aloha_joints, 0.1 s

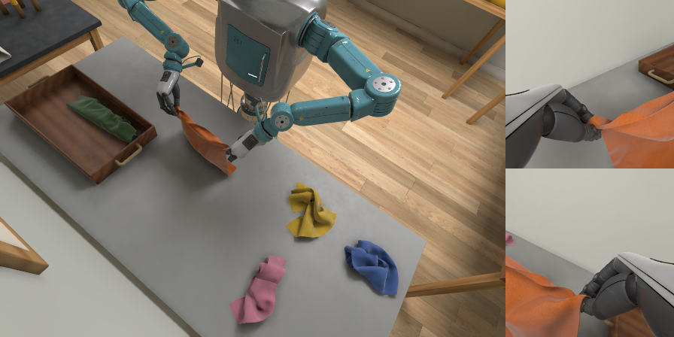R joints 91 39 -101 124 20 -60 110, 498 -37 1006, 23 43 -87, 96 5 27, 0, tips 14 38 125, 21 48 125, 4 46 125. L joints 117 65 -123 119 63 -36 76, 498 222 1007, 0 -40 -92, -100 0 0, 0, tips 15 -44 125, 23 -51 126, 5 -46 126. Torso joints 323. Base. Camera 895 493 1792, -44 -20 -87, -59 80 12
[2.039, 1.142, -2.145, 2.080, 1.106, -0.627, 1.323, 0.00, 0.015, -0.044, 0.125, 0.023, -0.051, 0.126, 0.005, -0.046, 0.126, 1.590, 0.687, -1.760, 2.172, 0.354, -1.047, 1.918, 0.00, 0.014, 0.038, 0.125, 0.021, 0.048, 0.125, 0.004, 0.046, 0.125, 0.323, 0.000, 0.000, 0.000]

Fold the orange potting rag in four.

[1.980, 1.059, -2.140, 1.963, 1.109, -0.580, 1.306, 0.00, 0.016, -0.060, 0.120, 0.020, -0.039, 0.121, 0.004, -0.042, 0.123, 1.513, 0.654, -1.761, 2.077, 0.208, -1.024, 1.944, 0.00, 0.017, 0.054, 0.119, 0.020, 0.038, 0.120, 0.005, 0.042, 0.123, 0.323, 0.000, 0.000, 0.000]
